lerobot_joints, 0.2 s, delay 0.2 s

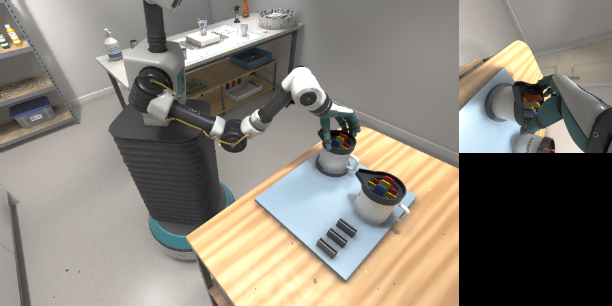R joints 63 -2 88 9 -99 -53, 684 -211 132, 36 -34 -87, 66 75 -2, 92, tips 15 -9 124, 22 98 125, 4 98 125, -12 89 122, -28 90 109. Torso joints 226. Base. Camera 463 -854 647, -16 72 -68, 99 16 -6
{"j1.pos": 63.2, "j2.pos": -1.9, "j3.pos": 88.5, "j4.pos": 8.5, "j5.pos": -98.6, "j6.pos": -53.2, "grip.pos": 96, "thumb_x.pos": 15.0, "thumb_y.pos": -8.6, "thumb_z.pos": 124.0, "index_x.pos": 21.6, "index_y.pos": 98.0, "index_z.pos": 124.7, "middle_x.pos": 3.9, "middle_y.pos": 98.3, "middle_z.pos": 125.4, "ring_x.pos": -12.4, "ring_y.pos": 88.6, "ring_z.pos": 121.8, "little_x.pos": -27.9, "little_y.pos": 89.8, "little_z.pos": 108.7, "t1.pos": 226.0, "forward.pos": 0.0, "left.pos": 0.0, "turn_left.pos": 0.0}

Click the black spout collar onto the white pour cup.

{"j1.pos": 61.3, "j2.pos": -1.4, "j3.pos": 87.8, "j4.pos": 9.0, "j5.pos": -96.1, "j6.pos": -53.7, "grip.pos": 80, "thumb_x.pos": 16.0, "thumb_y.pos": 48.4, "thumb_z.pos": 122.0, "index_x.pos": 20.2, "index_y.pos": 61.0, "index_z.pos": 122.7, "middle_x.pos": 4.6, "middle_y.pos": 77.6, "middle_z.pos": 124.3, "ring_x.pos": -12.2, "ring_y.pos": 82.1, "ring_z.pos": 121.6, "little_x.pos": -27.9, "little_y.pos": 89.8, "little_z.pos": 108.7, "t1.pos": 225.7, "forward.pos": 0.0, "left.pos": 0.0, "turn_left.pos": 0.0}
